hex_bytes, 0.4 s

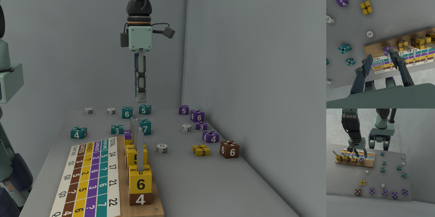R -58 189 828, 3 100 1, 17 0 -99, 58. Base. Camera 1197, 1 27 96, 100 -4 0

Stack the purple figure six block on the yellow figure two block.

AD945F8A781D8C679F94C800800800
